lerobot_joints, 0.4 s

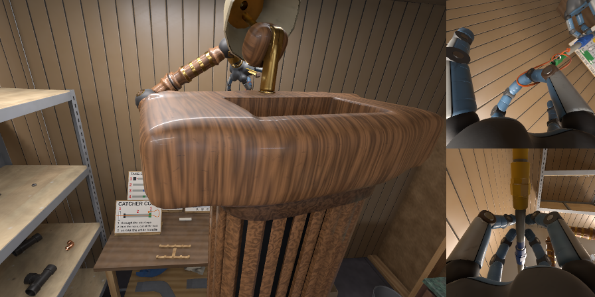R joints 78 11 -52 117 97 -85 -101, 612 -235 628, 47 89 0, -62 33 71, 30, tips 0 -25 178, 25 0 178, 0 25 178, -24 -1 178. L joints 11 96 -52 111 69 -84 72, 597 -234 1018, 49 -67 -56, -68 12 -73, 0, tips 0 7 163, 121 0 174, 0 -8 162, -121 0 174. Torso joints 745. Base. Camera -453 298 1127, 86 -33 -39, -33 -94 5
{"right_j1.pos": 78.1, "right_j2.pos": 11.2, "right_j3.pos": -51.8, "right_j4.pos": 116.9, "right_j5.pos": 96.6, "right_j6.pos": -84.5, "right_j7.pos": -101.4, "right_grip.pos": 16, "right_thumb_x.pos": 0.0, "right_thumb_y.pos": -25.3, "right_thumb_z.pos": 178.2, "right_index_x.pos": 24.7, "right_index_y.pos": -0.3, "right_index_z.pos": 178.3, "right_middle_x.pos": 0.2, "right_middle_y.pos": 24.6, "right_middle_z.pos": 177.9, "right_ring_x.pos": -24.3, "right_ring_y.pos": -1.1, "right_ring_z.pos": 177.8, "left_j1.pos": 10.6, "left_j2.pos": 95.8, "left_j3.pos": -51.9, "left_j4.pos": 110.6, "left_j5.pos": 68.6, "left_j6.pos": -84.3, "left_j7.pos": 72.0, "left_grip.pos": 0, "left_thumb_x.pos": 0.0, "left_thumb_y.pos": 7.0, "left_thumb_z.pos": 162.6, "left_index_x.pos": 120.9, "left_index_y.pos": 0.0, "left_index_z.pos": 174.4, "left_middle_x.pos": -0.1, "left_middle_y.pos": -8.0, "left_middle_z.pos": 162.4, "left_ring_x.pos": -120.8, "left_ring_y.pos": 0.0, "left_ring_z.pos": 174.3, "t1.pos": 745.1, "forward.pos": 0.0, "left.pos": 0.0, "turn_left.pos": 0.0}

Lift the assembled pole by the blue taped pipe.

{"right_j1.pos": 78.1, "right_j2.pos": 11.2, "right_j3.pos": -51.8, "right_j4.pos": 117.0, "right_j5.pos": 96.7, "right_j6.pos": -84.5, "right_j7.pos": -101.4, "right_grip.pos": 8, "right_thumb_x.pos": 1.0, "right_thumb_y.pos": -16.3, "right_thumb_z.pos": 174.1, "right_index_x.pos": 12.0, "right_index_y.pos": -6.2, "right_index_z.pos": 171.7, "right_middle_x.pos": -6.5, "right_middle_y.pos": 15.0, "right_middle_z.pos": 173.1, "right_ring_x.pos": -14.2, "right_ring_y.pos": 5.8, "right_ring_z.pos": 173.1, "left_j1.pos": 10.7, "left_j2.pos": 95.7, "left_j3.pos": -51.9, "left_j4.pos": 110.6, "left_j5.pos": 68.4, "left_j6.pos": -84.2, "left_j7.pos": 72.0, "left_grip.pos": 0, "left_thumb_x.pos": 0.0, "left_thumb_y.pos": 4.2, "left_thumb_z.pos": 160.3, "left_index_x.pos": 121.6, "left_index_y.pos": 0.0, "left_index_z.pos": 174.6, "left_middle_x.pos": -0.1, "left_middle_y.pos": -3.4, "left_middle_z.pos": 159.0, "left_ring_x.pos": -120.9, "left_ring_y.pos": 0.0, "left_ring_z.pos": 174.3, "t1.pos": 745.2, "forward.pos": -0.1, "left.pos": -0.1, "turn_left.pos": 0.0}
